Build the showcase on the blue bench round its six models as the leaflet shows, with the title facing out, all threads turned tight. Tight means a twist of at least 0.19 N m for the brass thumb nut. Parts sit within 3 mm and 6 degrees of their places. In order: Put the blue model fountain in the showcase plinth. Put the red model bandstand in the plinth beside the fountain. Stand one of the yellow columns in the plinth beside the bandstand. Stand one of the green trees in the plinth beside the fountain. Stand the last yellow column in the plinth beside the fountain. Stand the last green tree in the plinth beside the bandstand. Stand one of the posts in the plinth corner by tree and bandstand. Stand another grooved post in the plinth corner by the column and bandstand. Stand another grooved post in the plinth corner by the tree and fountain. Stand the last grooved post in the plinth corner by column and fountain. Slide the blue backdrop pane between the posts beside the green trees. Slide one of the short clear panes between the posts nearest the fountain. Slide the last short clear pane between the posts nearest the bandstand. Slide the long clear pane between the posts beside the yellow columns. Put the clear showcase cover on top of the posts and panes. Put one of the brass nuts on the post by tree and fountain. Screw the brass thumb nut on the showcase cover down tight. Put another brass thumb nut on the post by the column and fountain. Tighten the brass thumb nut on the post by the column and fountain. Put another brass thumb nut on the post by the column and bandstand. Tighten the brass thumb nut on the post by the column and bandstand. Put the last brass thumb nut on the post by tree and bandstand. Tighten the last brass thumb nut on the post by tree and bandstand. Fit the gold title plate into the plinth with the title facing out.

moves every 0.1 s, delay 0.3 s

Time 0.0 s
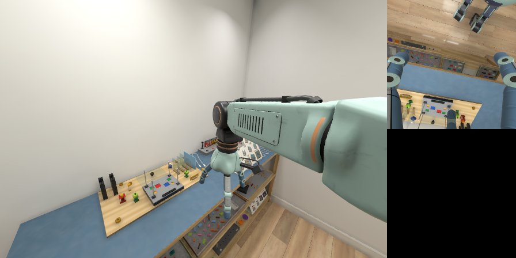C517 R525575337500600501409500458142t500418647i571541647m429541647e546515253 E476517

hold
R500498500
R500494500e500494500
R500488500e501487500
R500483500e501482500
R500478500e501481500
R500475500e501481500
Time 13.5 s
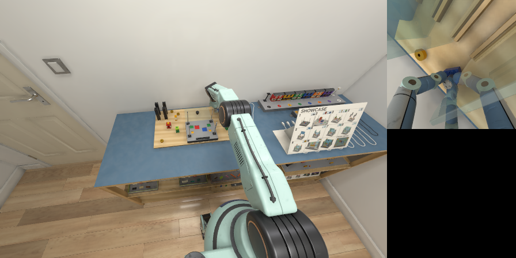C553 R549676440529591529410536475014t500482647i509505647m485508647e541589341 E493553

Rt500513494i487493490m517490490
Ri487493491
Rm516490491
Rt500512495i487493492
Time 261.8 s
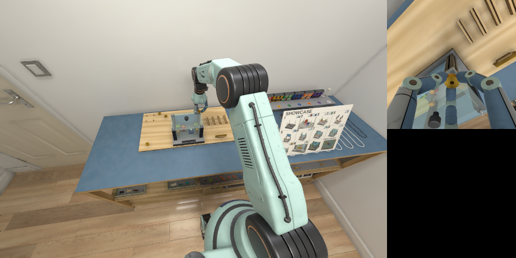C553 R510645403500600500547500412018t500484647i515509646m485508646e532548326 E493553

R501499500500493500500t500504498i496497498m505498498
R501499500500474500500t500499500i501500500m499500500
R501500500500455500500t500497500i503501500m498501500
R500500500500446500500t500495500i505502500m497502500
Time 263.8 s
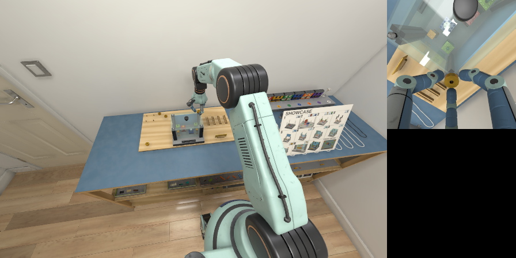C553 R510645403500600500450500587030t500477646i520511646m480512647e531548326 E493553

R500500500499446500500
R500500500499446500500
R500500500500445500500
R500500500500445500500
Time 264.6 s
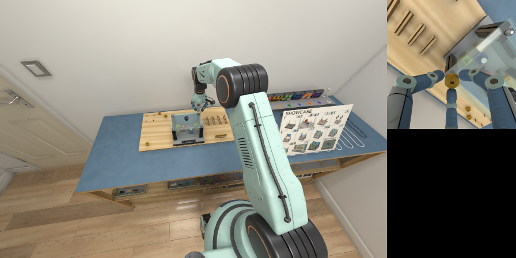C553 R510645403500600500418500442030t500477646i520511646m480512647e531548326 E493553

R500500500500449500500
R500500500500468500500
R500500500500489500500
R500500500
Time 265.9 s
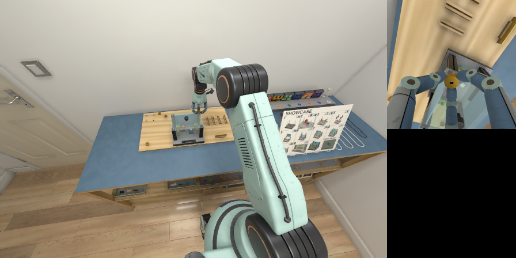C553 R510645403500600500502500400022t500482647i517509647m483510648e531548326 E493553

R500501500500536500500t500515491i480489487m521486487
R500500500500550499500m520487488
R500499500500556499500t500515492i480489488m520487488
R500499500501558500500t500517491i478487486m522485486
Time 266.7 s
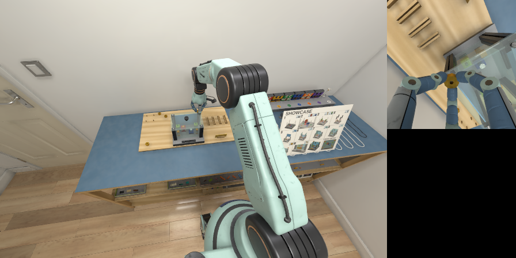C553 R510645402500600500408500462018t500483646i515508646m486510646e531548326 E493553

R500499500500558499500
R500499500500558500500
R500499500500557500500
R500499500500558500500
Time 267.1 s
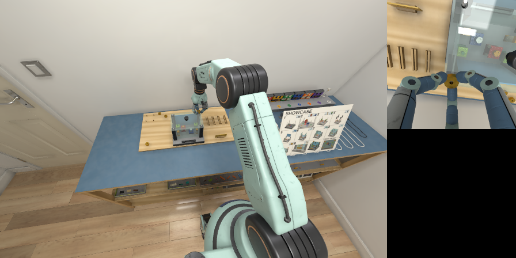C553 R510645402501600500411501545018t500483646i514508646m486509646e531548326 E493553

R500499500501558500500
R500499500501557500500m523482483
R500499500500557500500
R500499500500556500500
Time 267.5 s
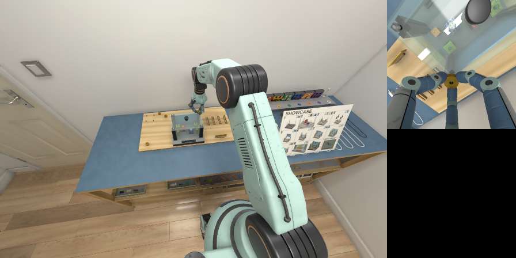C553 R510645402500600500477500597018t500483646i514508646m486509646e531548326 E493553

R500499500500545500500
R500499500500535500500
R500499500500530500500t500515493i482489489m517486489
R500499500500528500500i483489489m516486489
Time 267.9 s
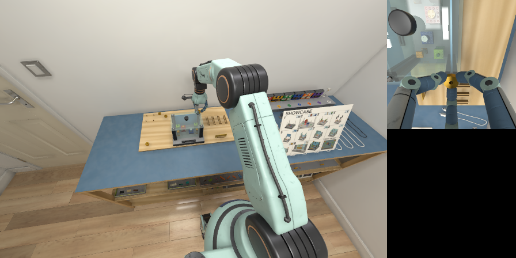C553 R510645403500600500552500586018t500483646i514508646m486509646e531548326 E493553

R500499500500528500500
R499499499500529499500i482490489
R499499499500529499500
R499499500500528500500t500516491i480490488m517485488
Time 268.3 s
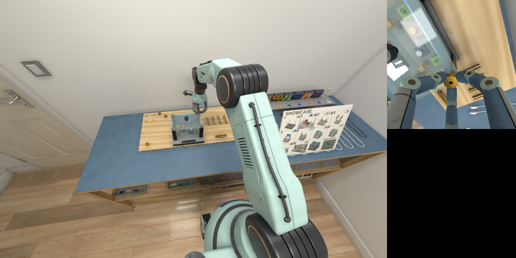C553 R510645403499600500583501555018t500483646i515508646m486509646e532548326 E493553

R499499500501528500500t500518490i478489486m520483486
R499499500501528500500t500520489i476488484m522482484
R500499500500528500500t500521488i474487482m523481482
R500499501500529500500
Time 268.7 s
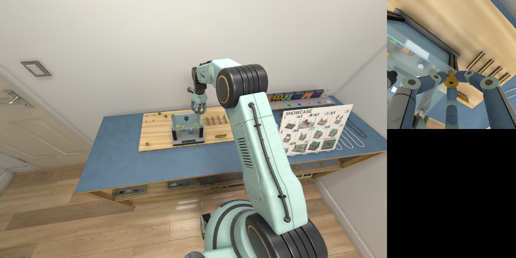C553 R510645402500600500599500515018t500483646i515507646m486509646e531548326 E493553

R500499501500529500500m522481483
R500499501500528500500i472489483m523484484
R500499501501528500500
R501499501501527500500
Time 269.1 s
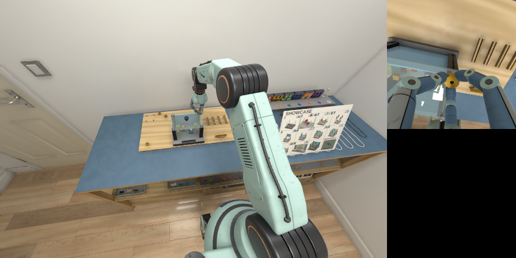C553 R510645402500600500596500472017t500484646i517506646m486506646e532548326 E493553

R501499501500521500500
R501499502500514500500t500520489i470491482m521485485
R502499501500511500500
R502499501500510500500i469493481m520483484
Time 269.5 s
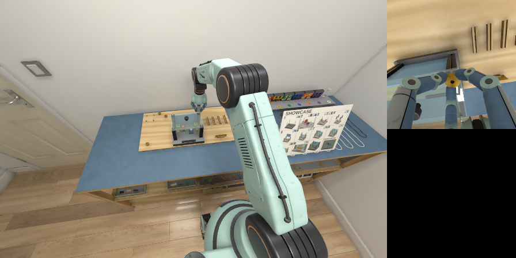C553 R510645402500600500579500439017t500484646i518505647m487507646e532548326 E493553

R502499501500510500500
R502499500500510500500i468494481m520481484
R501499499500510500500i470496483m522480483
R500499499500509499500
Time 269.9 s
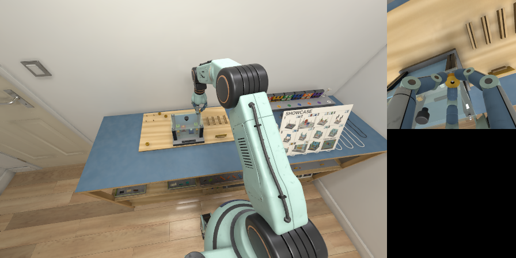C553 R510645402500600500569500428017t500484645i516504646m486510646e532548326 E493553

R500499499500509499500i470498483m521478482
R500499499500510500500
R501499499500510500500i469499483m520476483
R501499499500509500500t501519490i468500483
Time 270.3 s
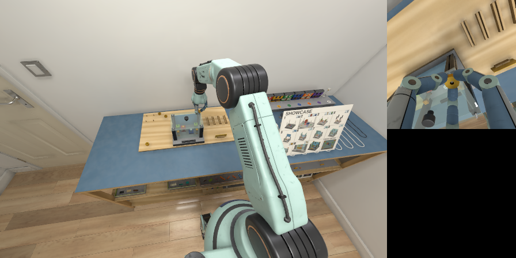C553 R510645403500600500558500419017t500485645i516503645m487511646e531548326 E493553

R500499499500506500500
R500500500500500500500t501519489i468502483m519474482
hold
Rt501518490i468503483m519473482
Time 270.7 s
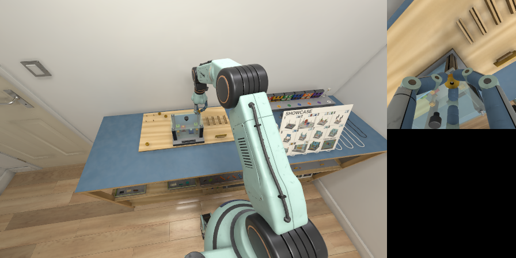C553 R510645403499600500548500412017t500485645i516502645m487512646e532548326 E493553

hold
Rt501518490i468504483m519472481
Rt501517491i469503484m520474482
Rt500509496i484502494m511488493
Rt500499500i500499500m501500500
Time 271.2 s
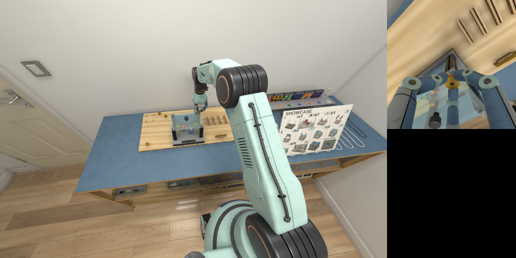C553 R510645403499600500550500414017t500485645i516503645m486511646e531548326 E493553

Rt500498500i502501500m498501500
R500500499t500496500i503503500m496501500
Rt500493500i505507500m493502500
Rt500492500i505508500m493501500
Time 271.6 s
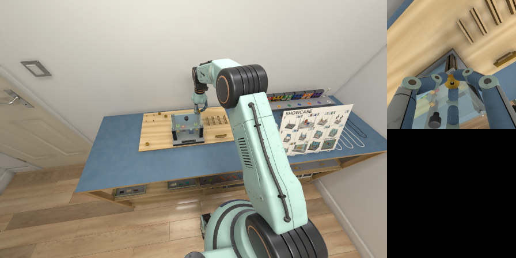C553 R510645403499600500550500414019t500483646i517502646m486513647e531548326 E493553

Rt500495501i503508501m495500500
Ri501504501m498499500
hold
Rm500499500
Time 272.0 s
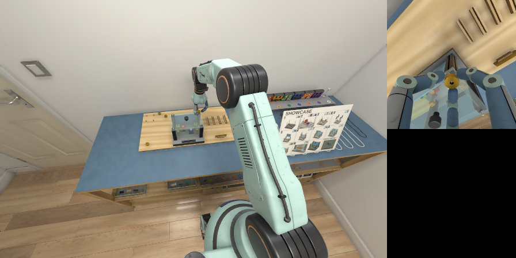C553 R510645403500600500550500413033t500476646i522509646m479514647e531548326 E493553

hold
Ri499501500
hold
R500492500500499500500
R500480500500497500500
R500475498500489500500
R500479496500478500500
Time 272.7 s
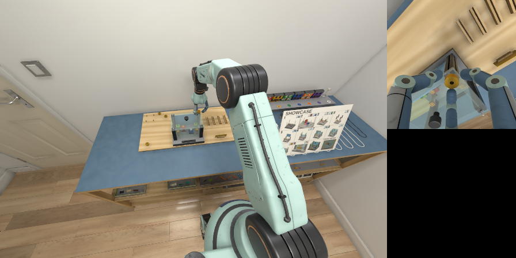C553 R510645403500600500550500413034t500475647i522513647m478513647e532548326 E493553

R501485494500470500500
R501490494500466500500
R500494494500465500500
R500496494500466500500
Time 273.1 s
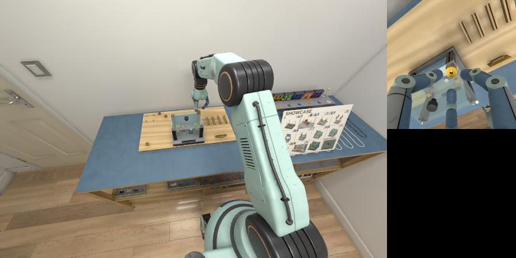C553 R510636401500600500569500427034t500475647i522513647m478513647e532543323 E493553

R500497493500466500500
R500498493499465500500
R500499494499465500500
R500500494500465501500
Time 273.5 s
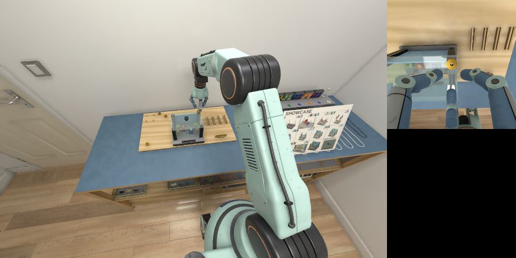C553 R510633399500600500596500471034t500475647i522513647m478513647e533539320 E493553

R500500494500465501500
R501500494500464500500
R500500493500465500500
R500500493500466500500
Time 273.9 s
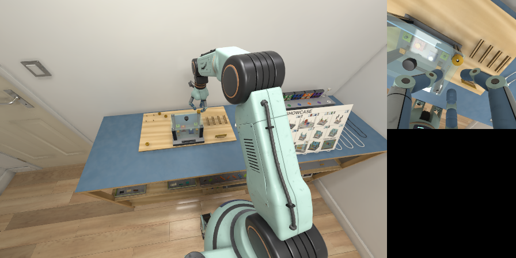C553 R510633396499600500597501524034t500475647i522513647m478513647e533537319 E493553

R500500494500467500500
R501500495500469500500
R501500496499474500500
R500500496499480500500
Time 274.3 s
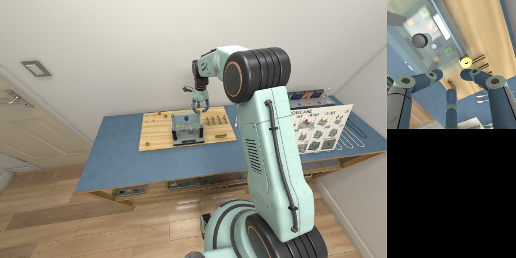C553 R510633393500600500572500569034t500475647i522513647m478513647e533535317 E493553

R500500498500488500500
R500500499500495500500
hold
hold
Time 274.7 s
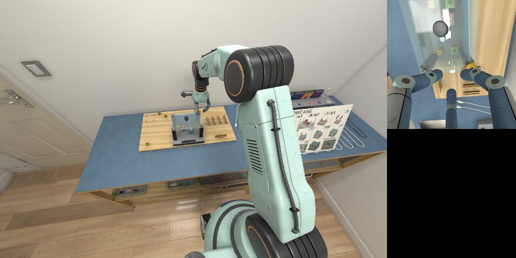C553 R510633391500600500543500590034t500475647i522513647m478513647e533534316 E493553

hold
B500501500
B500504500
B500507500
B500511500
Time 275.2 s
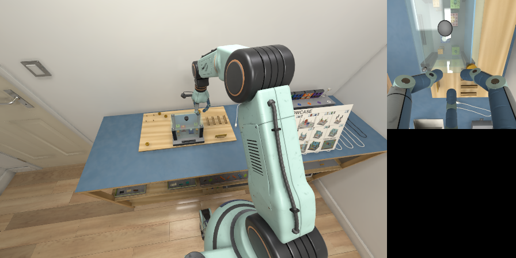C553 R510633391500600500541500591034t500475647i522513647m478513647e533534316 E493553

B500515500
B500519500
B500522500
B500524500
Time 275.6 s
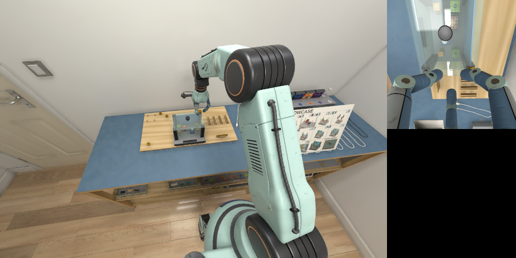C553 R510633391500600500541500591034t500475647i522513647m478513647e532534316 E493553

B500527500
B500530500
B500532500
B500534500
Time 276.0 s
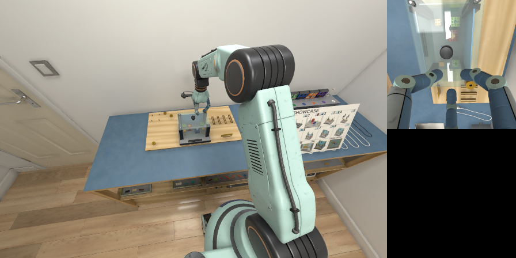C553 R510633391500600500541500591034t500475647i522513647m478513647e531534316 E493553

B500536500
B500536500
B500537500
B500539499
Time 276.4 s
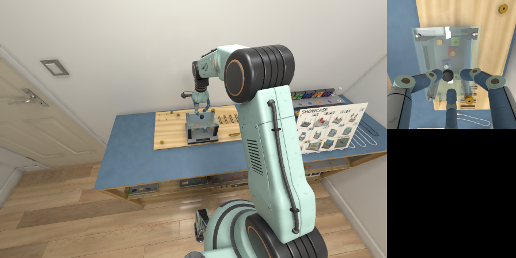C553 R510633391500600500541500591034t500475647i522513647m478513647e531534316 E493553

B500539499
B500538500
B500538500
B500536500
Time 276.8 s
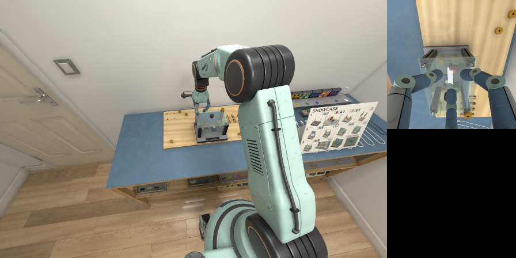C553 R510633391500600500541500591034t500475647i522513647m478513647e531534316 E493553

B500536500
B500535500
B500532500
B500530500
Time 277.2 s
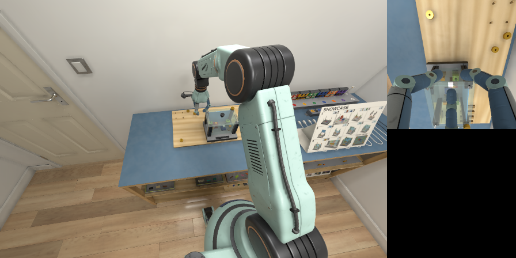C553 R510633391500600500541500591034t500475647i522513647m478513647e531534316 E493553

B500527500
B500524500
B500521500
B500519500
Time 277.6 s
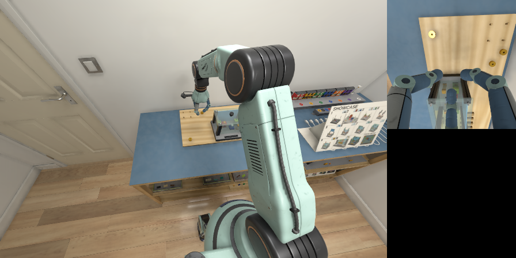C553 R511633391500600500541500591034t500475647i522513647m478513647e532534316 E493553

B500515500
B500511500
B500508500
hold
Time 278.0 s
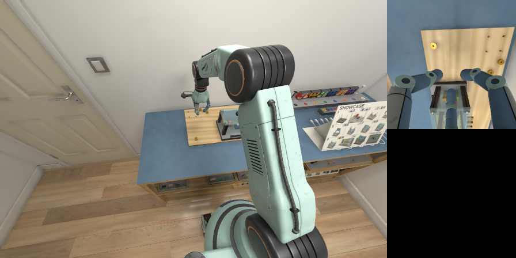C553 R511633391500600500541500591034t500475647i522513647m478513647e533534316 E493553

hold
hold
R501500497500494500500
R500500492500486500500
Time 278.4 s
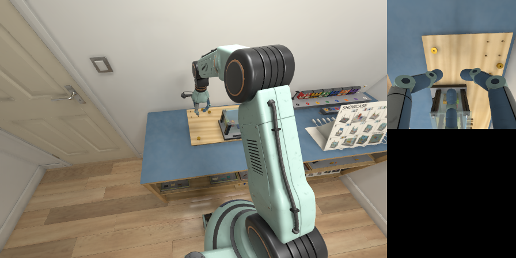C553 R511633391500600500541500591034t500475647i522513647m478513647e534534316 E493553

R500500488500480500500
R500500486500475500500
R501500484500471500500
R501501483500469500500
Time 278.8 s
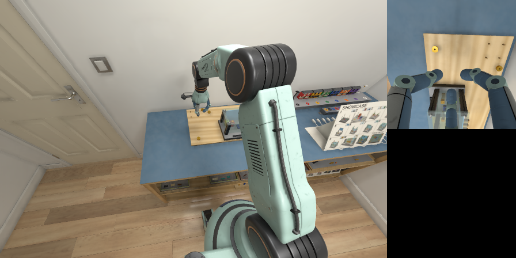C553 R511633389500600500528500596034t500475647i522513647m478513647e533532314 E493553

R501507482499469500500
R500517483499469500500
R500533485500472500500
R500547487500477500500
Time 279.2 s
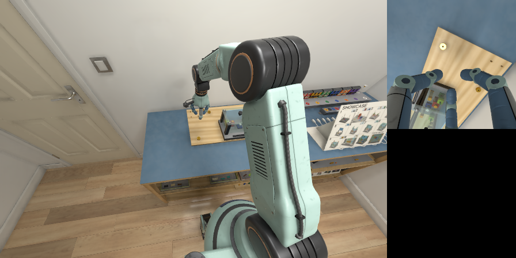C553 R511633382500600500484500599034t500475647i522513647m478513647e534528310 E493553

R500553491500484500500
R500553494500490501500
R500548496500494501500
R501541498500497500500
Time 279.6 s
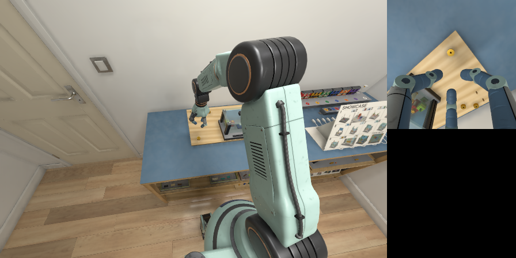C553 R511650375500600500448500585034t500475647i522513647m478513647e532533314 E493553

R500531499
R500522500
R500511500
hold
